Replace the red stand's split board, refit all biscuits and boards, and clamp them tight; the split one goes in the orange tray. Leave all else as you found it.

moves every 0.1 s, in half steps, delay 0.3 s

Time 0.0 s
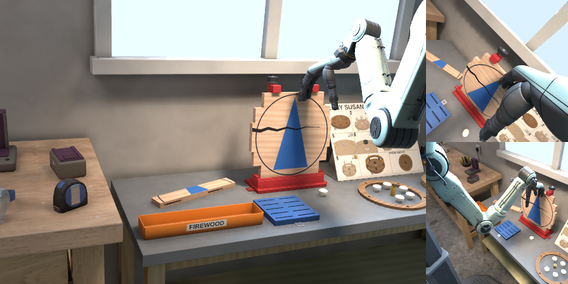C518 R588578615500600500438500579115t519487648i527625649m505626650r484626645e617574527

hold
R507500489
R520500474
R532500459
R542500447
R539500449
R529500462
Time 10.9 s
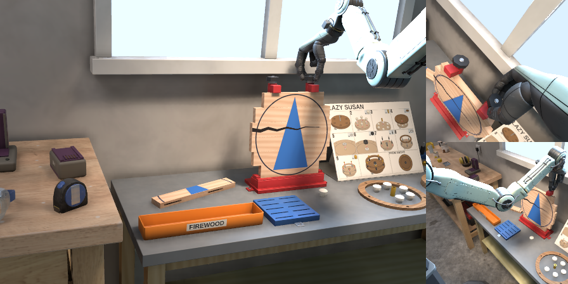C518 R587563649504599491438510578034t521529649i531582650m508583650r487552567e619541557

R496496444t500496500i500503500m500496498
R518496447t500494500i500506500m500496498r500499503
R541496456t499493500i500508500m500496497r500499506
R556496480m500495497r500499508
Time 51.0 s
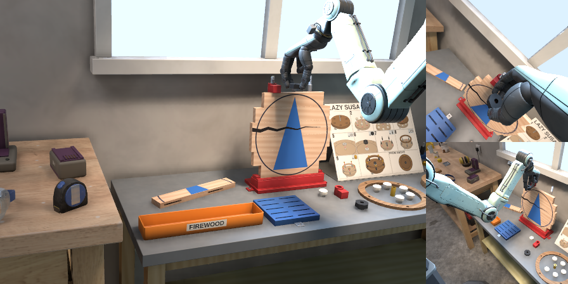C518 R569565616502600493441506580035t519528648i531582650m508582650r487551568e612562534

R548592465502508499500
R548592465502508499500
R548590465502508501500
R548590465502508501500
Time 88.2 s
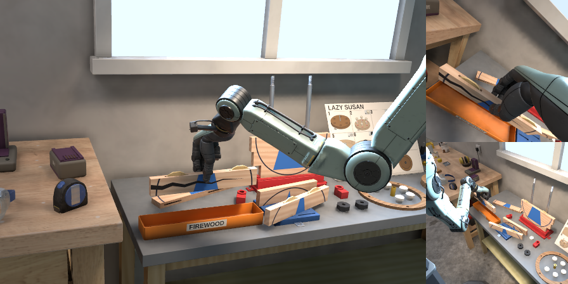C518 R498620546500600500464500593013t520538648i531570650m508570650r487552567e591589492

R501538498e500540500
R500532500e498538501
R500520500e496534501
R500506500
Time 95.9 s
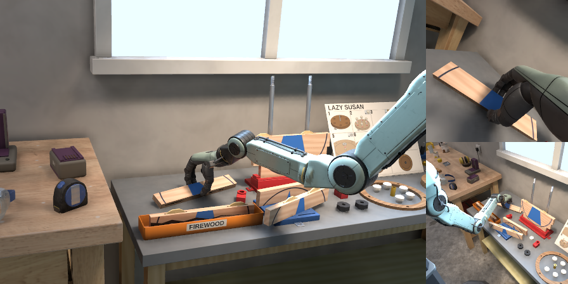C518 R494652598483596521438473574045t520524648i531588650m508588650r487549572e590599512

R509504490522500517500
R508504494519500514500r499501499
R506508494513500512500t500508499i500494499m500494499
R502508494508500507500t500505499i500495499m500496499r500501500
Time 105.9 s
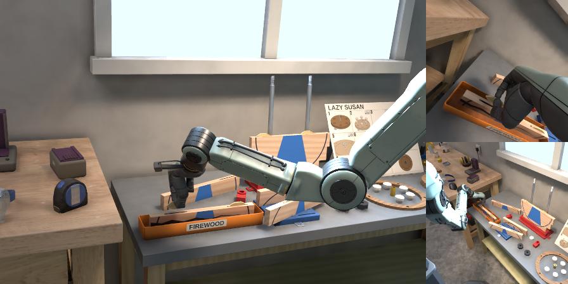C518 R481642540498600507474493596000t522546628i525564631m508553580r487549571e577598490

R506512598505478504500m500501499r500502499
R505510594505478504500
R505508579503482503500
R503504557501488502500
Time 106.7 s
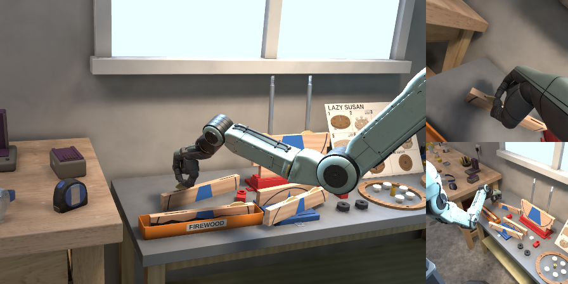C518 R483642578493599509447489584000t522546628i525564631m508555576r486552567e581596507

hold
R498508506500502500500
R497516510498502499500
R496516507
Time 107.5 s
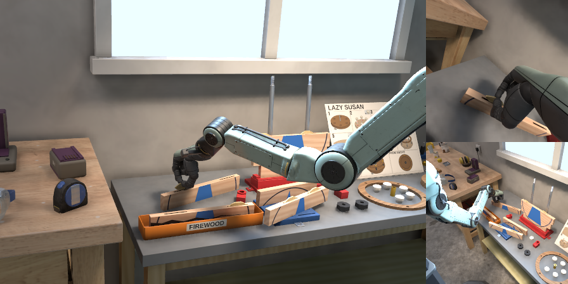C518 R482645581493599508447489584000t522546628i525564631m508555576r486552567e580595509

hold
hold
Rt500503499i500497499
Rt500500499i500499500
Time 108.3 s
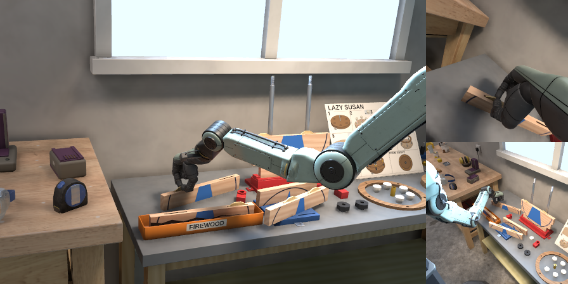C518 R482648581493599508447490584000t522546629i525564631m508555576r486552567e579595509

R502484501t500494500i499505500m500500501r500500501
R502466499t500492500i499509500m500499506r500498505
R516454490500502500500i499508500m500500507r500499506
R534456479501506498500t500498500m500500507r500499506
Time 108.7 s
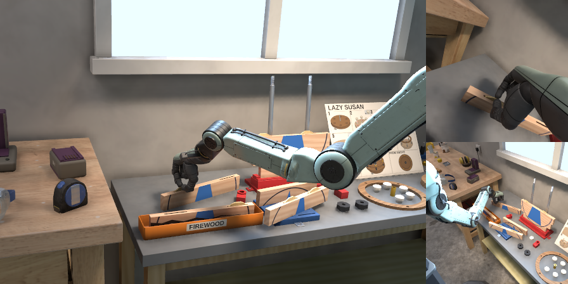C518 R482647581493599508447490584000t522544629i525567630m508555576r486552567e579595509

R556474467499512498500m500500506r500499506
R574492458499516498500m500499505r500498505
R582502452499516498500m500499504r500498504
R582504452499518498500
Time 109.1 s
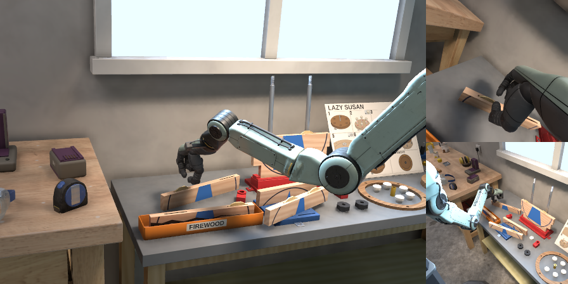C518 R487638578494599508450490586008t522537628i524575631m508554584r487551574e582597507

R582504452497518497500m500499502
R580502451497518497500m500500501r500500501
R577502454499516498500
R571504459499514498500
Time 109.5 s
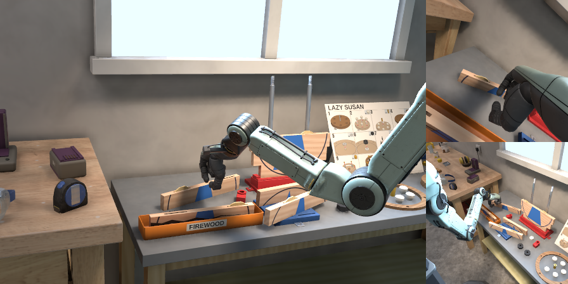C518 R505638568495600508462491592008t522537628i524575631m508553589r487548579e595606498

R554504468497512497500
R534502479499508498500
R516502490
R505500497
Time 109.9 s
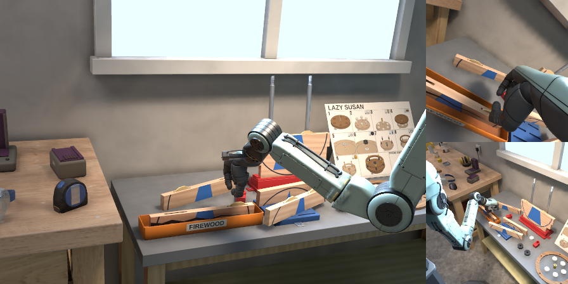C518 R520639559497600508471492595008t522537628i524575631m508553589r487548580e608611490

hold
hold
R502522501
R504540501498500499500
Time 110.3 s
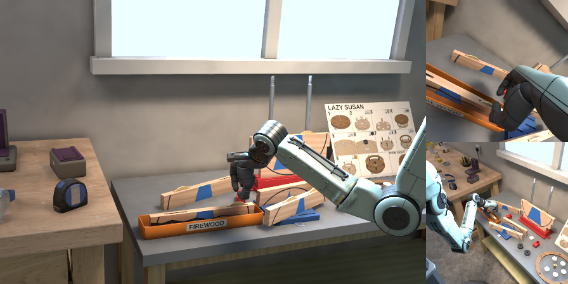C518 R525639556498600507475492596008t522537628i524575631m508553589r487548580e611612488

R502540501
R500530500
R500516500
hold
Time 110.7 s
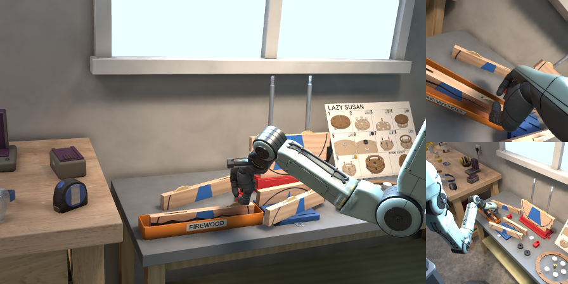C518 R525644557498600506475493597008t522537628i524575631m508553589r487548580e612612487

hold
Rt500501500i500498500
Rt500504500i500495500
hold
Rt500503500i500495500
Rt500502500i500495500
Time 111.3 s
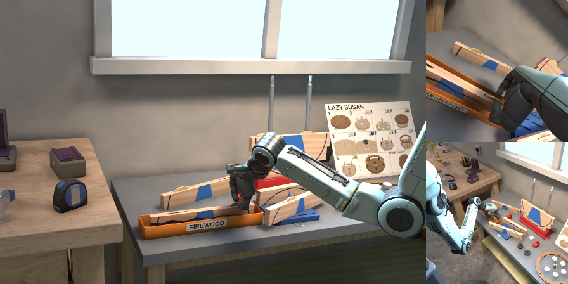C518 R525647557498600506475493596007t522537628i524575631m508553589r487548580e613612487

Rt500502500i500495500
Rt500503500i501495500
Rt500504500i500495500
Rt500504500i500496500
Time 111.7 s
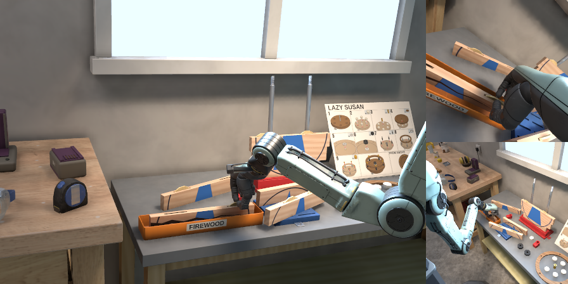C518 R525647557498600506475493596000t522542629i524569631m508553589r487548580e613612487

Rt500499500i500499500
Rt501501499i501497498m500500499r500500499
Rt501504497i501495496m500500496r500500496
Rt501506497
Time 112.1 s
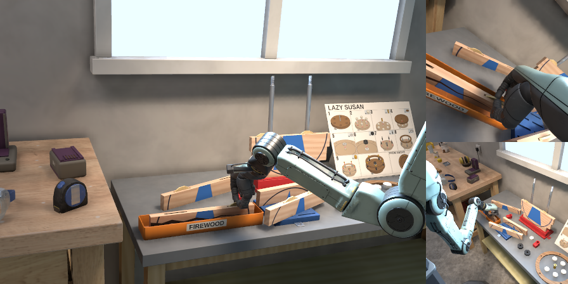C518 R525647557498600506475493596000t522544629i525564631m508553589r487548580e613612487

Rm500500496r500500496
Ri501495498m500500496r500500497
Rm500500496r500500497
Rm500500496r500501497
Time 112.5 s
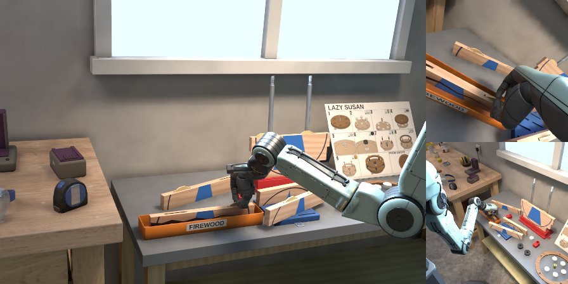C518 R525647557498600506475493596000t522545628i525563630m508553586r487548577e613612487

R500498500i501495497m500500496r500501497
R500486500
R499472502m500500497r500501497
R497460516500498500500
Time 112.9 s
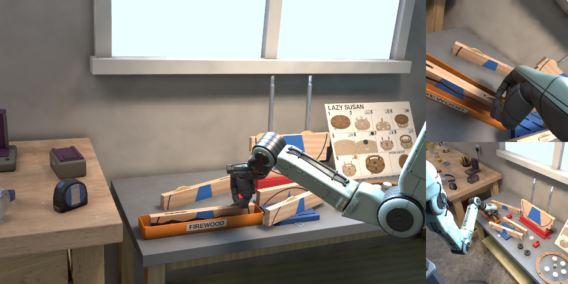C518 R525647557498600506475493596000t522545628i525563631m508553582r487548573e613612487

R495460538502494501500m500501498r500501498
R492478569502488501500
R490500593502484501500m500501499r500501499
R489508605501484502500
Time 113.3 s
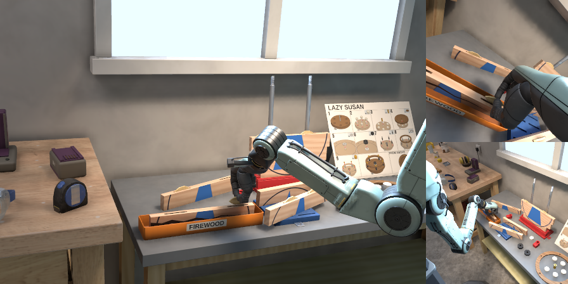C518 R525642558498600507474493596000t522545628i525563631m508553577r487550569e611612488

R488508607503484503500
R489508605503482503500
R489508605503482503500
R489508603505484504500
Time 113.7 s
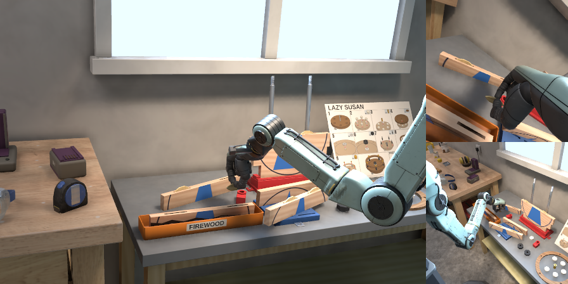C518 R523640577497600507464492593000t522545628i525563631m508554576r486551568e606610497

R490508595505484504500
R492506573503488503500
R496504549501492502500
R497502522
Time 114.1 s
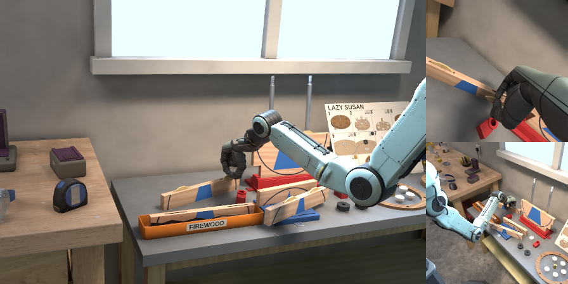C518 R520642600494600508452490587000t522545628i525563631m508554576r486551568e600604510

hold
R501500498502500501500
hold
R500504500
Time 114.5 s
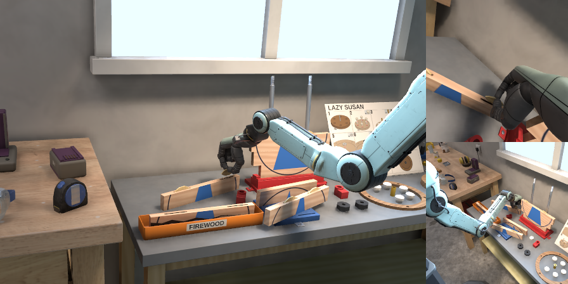C518 R519643611493599508446489584000t522545628i525563631m508554576r486551568e597600518

R499514502
R499522502498502499500
R501524502
R499520502
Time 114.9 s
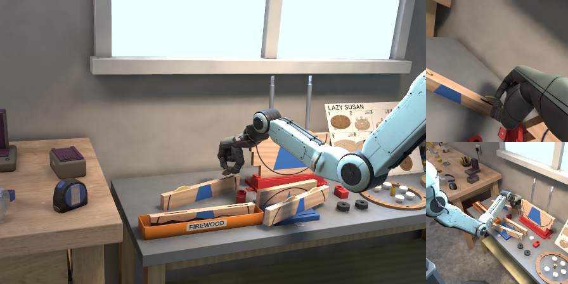C518 R519643612492599509446488583000t522545628i525563631m508554576r486551568e598600518

R500512500
hold
hold
Rt500503499i500497498
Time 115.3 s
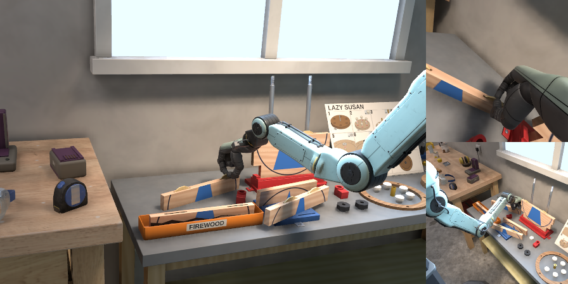C518 R519648612493599508447489584000t522545628i525563631m508554576r486551568e598600518

R500500500500502500500t499500500i500499500
Rt500499500i500501500
hold
Rt501499500i500502500
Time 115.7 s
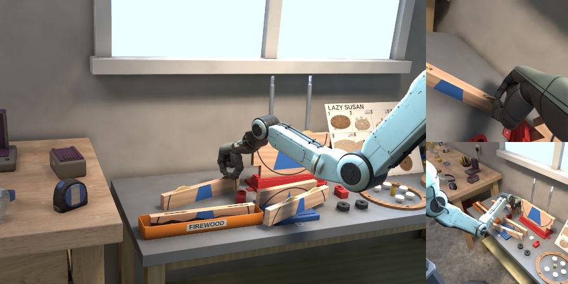C518 R519648612493599508447489584000t522545628i525563631m508554576r486551568e598600518

R500496500t500498500
R500472500t500495500i499505500m500500501r500500501
R500446500t500492501i499510500m500499506r500498505
R500440500t500490501i498512499m500498509r500499506
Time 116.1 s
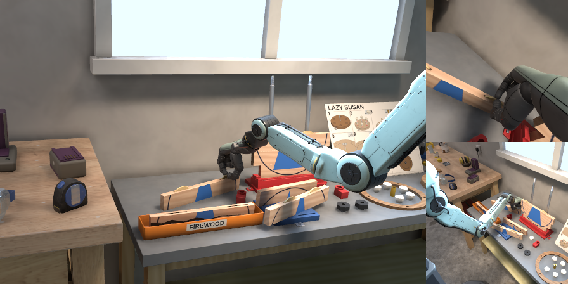C518 R519648612493599508447489584000t522544628i525564631m508554576r486551568e598600518

R500450500501498498500t500489501i498512500m500498509r500499507
R500470500t500489500i499511500m500500507r500499506
Rt500492501i499508500r500499505
Rt500497499r500499503
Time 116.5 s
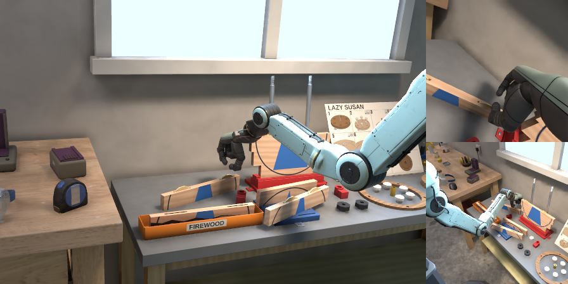C518 R519637612493599509447489584011t522534629i523576630m508552583r487550573e597600519

Rt500501499m500500501
Rr500500501
Rt501499504i500504507m499500506
Rt501488515i501516516m498502524
Rt500474520i503529518m498526549
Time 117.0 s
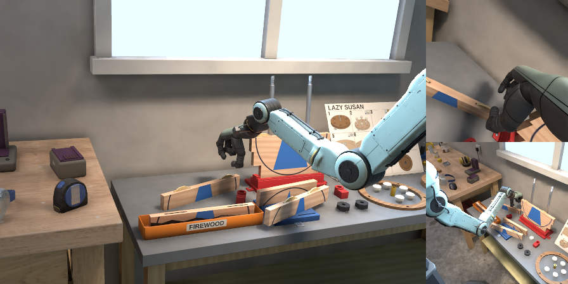C518 R519635612493599509447489584025t522525629i522586631m508553589r487548579e596599519

Rt498467513i508528510m500564551
Rt497474503i507520501m502561532
Ri505509499m502540510
Rm501519500
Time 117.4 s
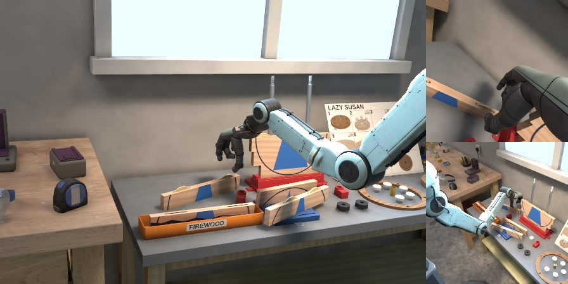C518 R519635612493599509447489584063t523507648i524612650m506566630r487549580e596599519

Ri501501500
hold
hold
hold
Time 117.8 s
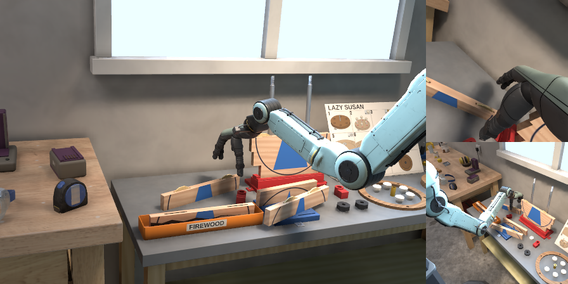C518 R519635612493599509447489584115t520488647i531625649m508623650r487549580e596599519

R486500490498498499500t500506501i500499500m500498500
R470502474497494497500t500509501i500496501m500495500
R455504461494492494500t500511501i500493501m500492500
R445506454492490493500t499511500i500491500m500490500
R441504453494488494500t499511500i500490500m500489500
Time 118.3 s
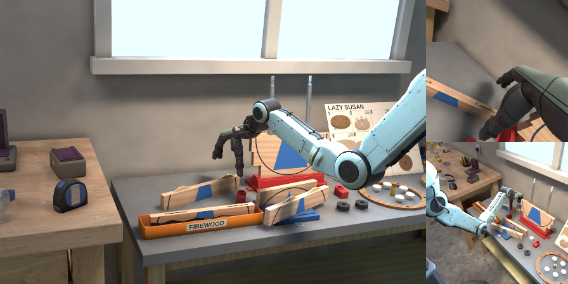C518 R518635611493599508446490584115t520489648i531625649m508625650r487549580e596599519

R447504455494490494500t500511500i500490500m500489500
R460504465495492496500t500511500i500490500m500490500
R473502477496494499500t500511500i500489500m500490500
R487502488t500511500i500489500m500489500
